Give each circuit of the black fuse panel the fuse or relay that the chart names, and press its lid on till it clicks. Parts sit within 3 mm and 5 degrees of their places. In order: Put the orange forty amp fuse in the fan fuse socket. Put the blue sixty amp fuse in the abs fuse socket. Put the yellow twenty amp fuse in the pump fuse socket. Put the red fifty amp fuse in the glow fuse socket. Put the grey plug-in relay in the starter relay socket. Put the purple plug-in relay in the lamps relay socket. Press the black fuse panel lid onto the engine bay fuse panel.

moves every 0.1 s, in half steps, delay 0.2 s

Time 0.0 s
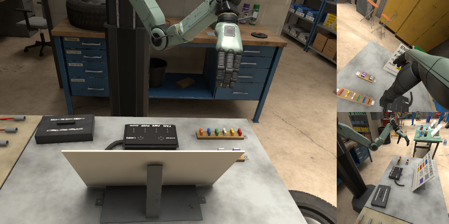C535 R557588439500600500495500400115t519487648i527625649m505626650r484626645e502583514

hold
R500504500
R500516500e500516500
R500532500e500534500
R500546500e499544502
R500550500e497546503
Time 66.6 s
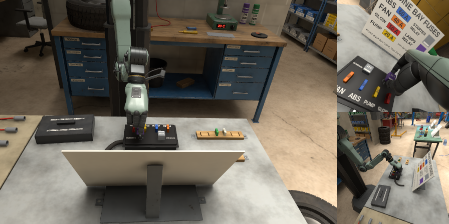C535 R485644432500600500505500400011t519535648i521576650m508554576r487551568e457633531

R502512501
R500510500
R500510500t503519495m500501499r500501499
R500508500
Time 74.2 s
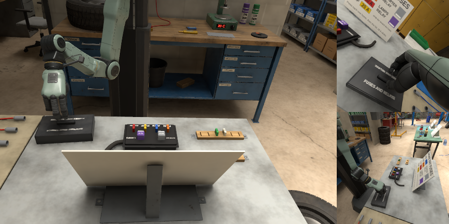C535 R408643447500600500517500402027t520533649i531579650m508579650r487548580e433634537

Rr500500499
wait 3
R501500498
hold
hold
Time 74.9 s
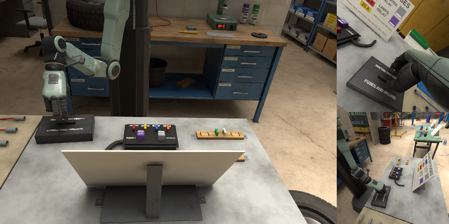C535 R408644447500600500517500402028t519533649i531579650m508580650r487548579e434634538

hold
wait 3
R502514501
R502528501
R502534501
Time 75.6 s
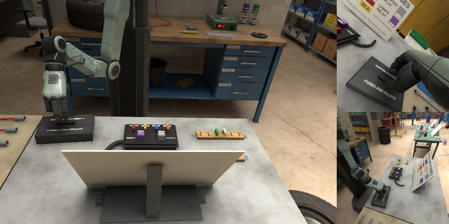C535 R408644446500600500517500402028t519533649i531579650m508580650r487548579e434634537

R500534500
R500526500
R500516500500500500500
hold
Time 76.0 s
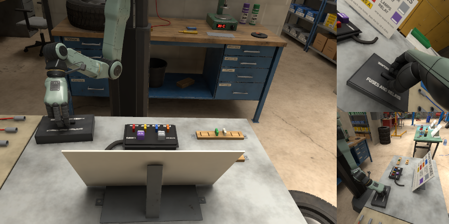C535 R409651447500600500517500402028t519533649i531579650m508580650r487548579e436635541

R500502500
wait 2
Rt500503500i500498500m500499500
Rt500506500i500495500m500495500
hold
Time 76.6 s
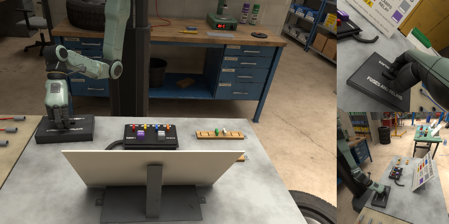C535 R409653447500600500517500402028t519533649i531579650m508580650r487548579e436635541

Rt500506500i500495500m500495500
Rt500505500i500495500m500495500
Rt500505500i500495500m500495500
Rt500501499i500495500m500495500
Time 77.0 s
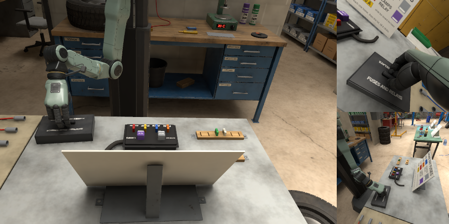C535 R409652447500600500517500402016t520539649i531573650m508574650r487548579e436635541

Rt500503499i500499500m500499500
Rt500508498i499497499m500498499r500500499
Rt501515496i499495498m500496498r500500496
R500496500t502518494i499493497m500494497
R500480500r500500496
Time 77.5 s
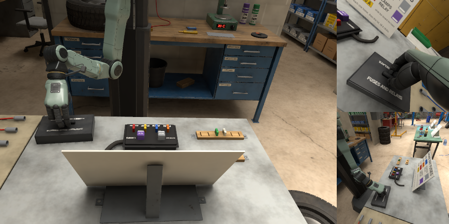C535 R409652447500600500517500402010t519541649i530570650m508571650r487548579e436635541

R500460500i499492497m499492497r500500497
R502438501t501515495r500500497
R507422498r500501497
R529418497
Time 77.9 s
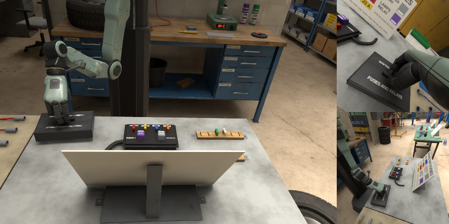C535 R409647447500600500517500402009t520543648i531571650m508571650r487548574e435635540

R553426495500502500500r500501497
R577450493500504500500
R594474493503504499500r500501497
R600490493503504499500
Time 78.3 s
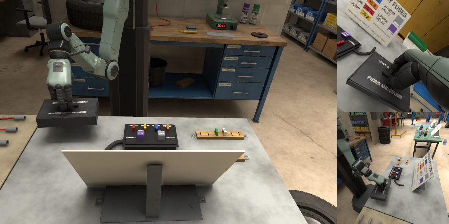C535 R417630446499600499516499401009t520543649i531570650m508571650r487550570e433633532

R600496493
R598498493498502499500r500501499
R600500493498504499500
R600500493501504498500
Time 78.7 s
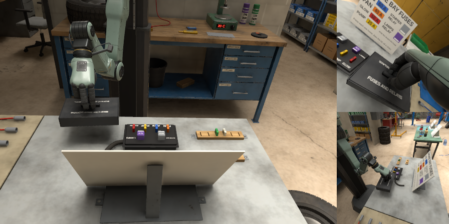C535 R439628444499600500513500401009t520543649i531570650m508571650r487550568e440633531

R601498491501502498500
R601498491499502497500
R600500493498504499500
R600500493500504500500
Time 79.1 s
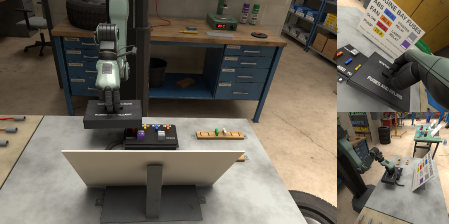C535 R461628443500600500511500401009t520543649i531570650m508571650r487551567e448633531

R600502493501502498500
R594510493499502497500
R585524494
R558538497
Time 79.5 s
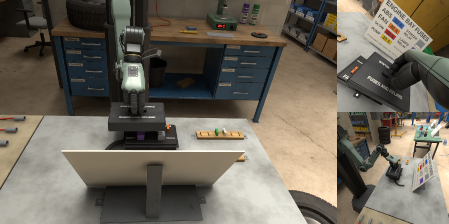C535 R484629441500600500508500400009t520543649i531570650m508571650r487551567e457632528

R530544498
R509538499
R500524500
R498512499
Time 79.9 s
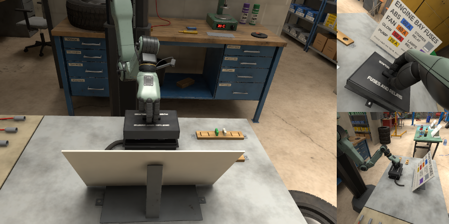C535 R495637440500600500507500400009t520543649i531570650m508571650r487551567e461633531

hold
hold
hold
hold
Rt502515496m500491496
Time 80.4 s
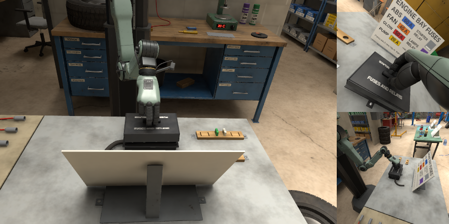C535 R495640440500600500507500400009t520543649i531570650m508571650r487551567e460633533

hold
hold
hold
R499506504497500501500
R500514506497500503500
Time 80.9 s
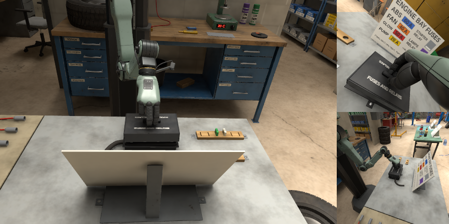C535 R495640440500600500507500400009t520542649i531570650m509570650r487551567e460633533

R501516504
R499514502499500502500
R500514500
R500512500
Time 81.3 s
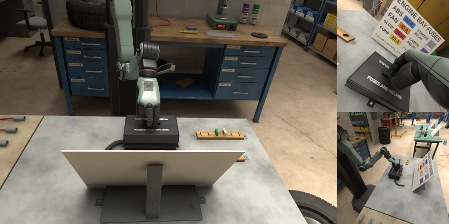C535 R495642441499600498507498400009t520542649i531570650m509570650r487551567e459634536

R500506500
hold
hold
R499508502t503524491i497487495m498487493r500500501
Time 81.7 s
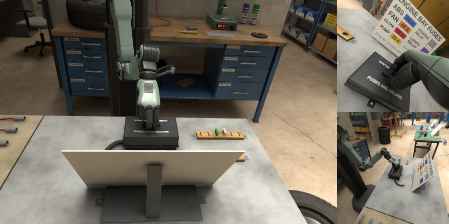C535 R494644441498600498507498400009t520542649i531570650m509570650r487551567e459634537

R499510502t504534485i496482493m498483490
R499516502
R500520500m499482491
R500524500m498482491r500500499
R500528500t504534484i498482493m498484492
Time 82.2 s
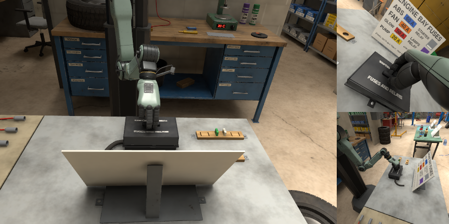C535 R495644441499600498508498400008t520544648i530571650m509571649r487551568e458634537

R500528500
hold
R500510500
R502494501
R502490501
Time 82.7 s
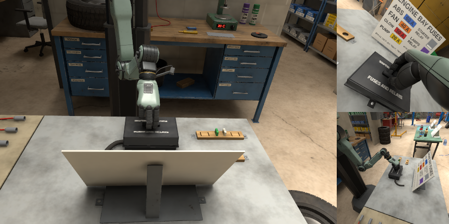C535 R494644441499600498507498400008t520544648i531570650m509571649r487551567e458634537

R501490503
hold
hold
Rt503526490i497487495m498487494
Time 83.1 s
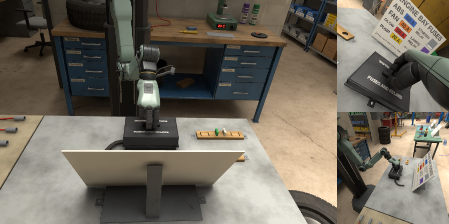C535 R494644441498600499507499400008t520544648i531570650m509571650r487551567e459635537

Rt501509497i499495498m499496498
Rt500499500i500501500m501500500
Rm501501500
hold
Rt500500499i500500499m500500499
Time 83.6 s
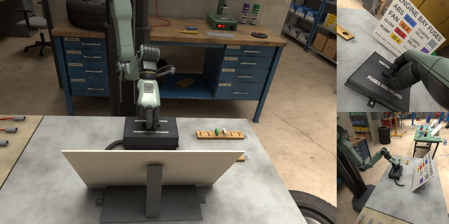C535 R494644441498600498507498400011t520542649i531572650m509572650r487551567e459634537

R500500500t500497500i500502500m500502499
Rt500492500i500506500m499506499r500499504
Rt500489500i500510500m499510500r500497507
Rt500491500r500497508
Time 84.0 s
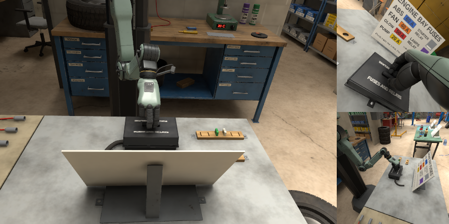C535 R495643441498600498507498400015t520540648i531574650m509574649r487551567e459634536

Ri500504500m500504501r500499507
Rr500500505
R500498500
R500482500r500500502
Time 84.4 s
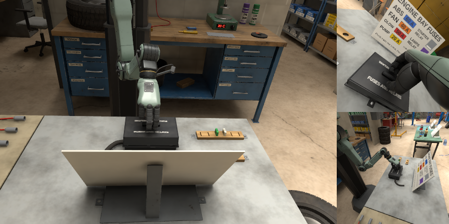C535 R495643441498600498507498400034t519530648i531583650m508583650r487548577e459634536

R500464500
R499448504
R499436508
R500428513
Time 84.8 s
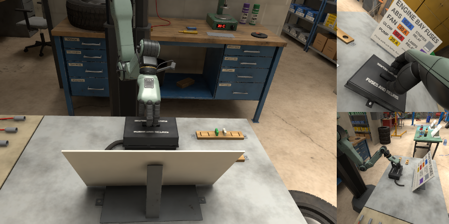C535 R494638441498600498507498400034t519530648i531583650m508583650r487548579e460634534

R498430518
R500442519
R501456515
R501476509
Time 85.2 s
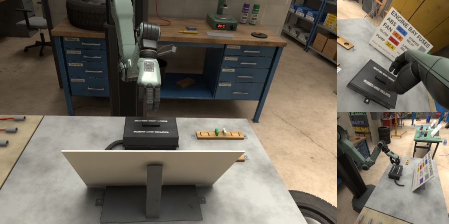C535 R494623444499600497507498400034t519530648i531583650m508583650r487548580e463631527

R499492504
hold
hold
hold
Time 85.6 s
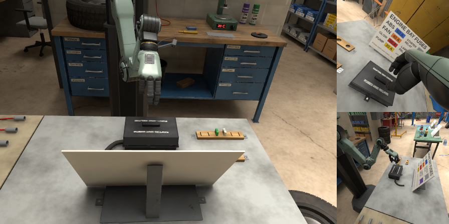C535 R494618446498600498507498400034t519530648i531583650m508583650r487548580e465629524

hold
hold
hold
hold
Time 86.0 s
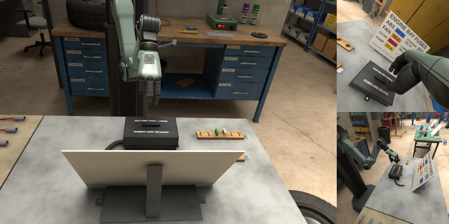C535 R494618446498600498507498400034t519530648i531583650m508583650r487548580e465629524

hold
hold
hold
hold
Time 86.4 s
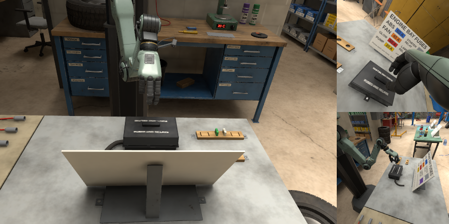C535 R494618446498600498507498400034t519530648i531583650m508583650r487548580e465629524

done
